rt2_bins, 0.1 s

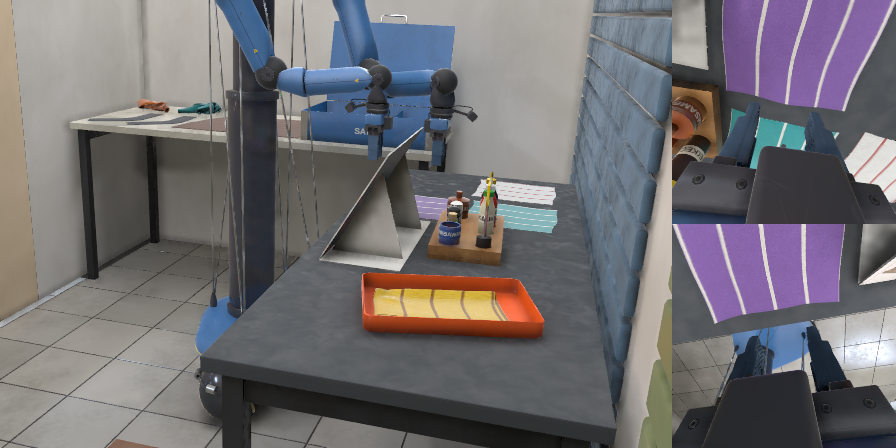R 407 141 151, 0 0 -100, 66 -75 0, 48. L 548 265 152, 0 0 -100, -66 75 0, 51. Base. Camera 2091 -1115 568, -80 53 -29, 55 84 4

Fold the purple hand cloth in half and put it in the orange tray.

0 128 132 114 127 128 126 124 127 132 114 128 128 127 117 128 128 128
